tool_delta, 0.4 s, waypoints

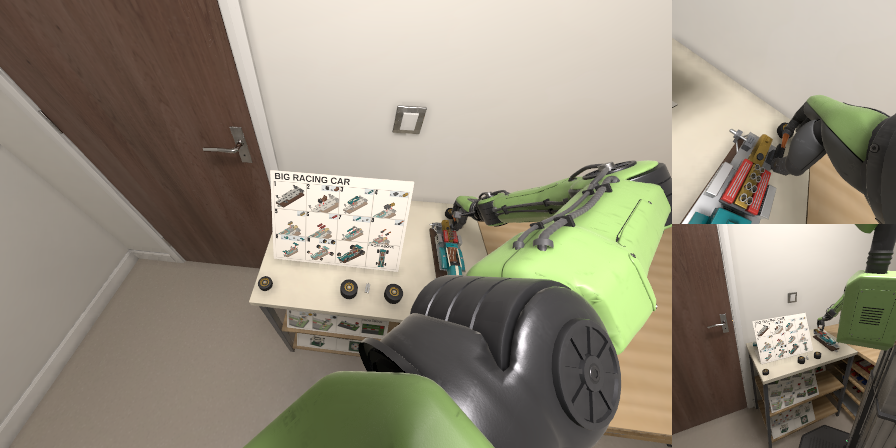R 408 664 534, 3 100 6, 12 -6 99, 25, tips 14 19 124, 14 74 125, 7 45 63, -10 43 55. Base. Head -38 52. Camera 747, 0 79 61, 100 0 0

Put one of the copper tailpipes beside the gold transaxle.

R500500504499500500485t501520496i503480495m500500500r500500500 B500500500 E502500
